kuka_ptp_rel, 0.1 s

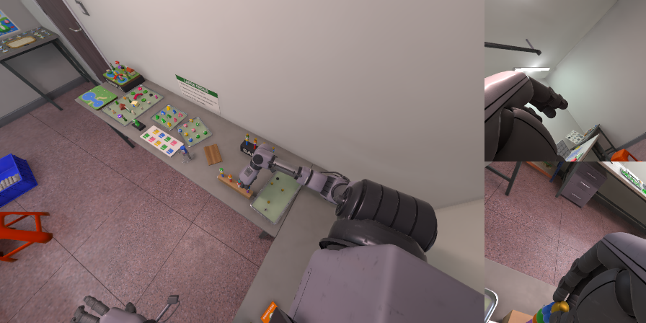R joints -9 34 101 68 -78 -74, 347 -347 164, -1 -1 -100, 24 97 -1, 8, tips 15 36 124, 22 59 125, 5 58 125, -11 41 60, -27 38 55. L joints -26 8 136 136 32 -134, 443 257 383, 75 26 -61, -59 -17 -79, 96, tips 15 12 123, 26 -105 124, 5 -106 125, -16 -106 122, -40 -102 103. Torso joints 666. Base. Camera 197 -56 983, 28 -42 -87, -83 -55 0

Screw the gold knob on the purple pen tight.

R: PTP_REL {A1 -3.87, A2 -0.74, A3 3.02, A4 -6.59, A5 7.37, A6 12.50}
R: GRIP(0.0)
R: SET_ring({ring_x 0.0, ring_y 1.0, ring_z -1.7})
R: SET_little({little_x 0.0, little_y 1.0, little_z -1.1})
L: PTP_REL {A1 -0.04, A2 -0.05, A3 0.01, A4 -0.02, A5 -0.03, A6 -0.01}
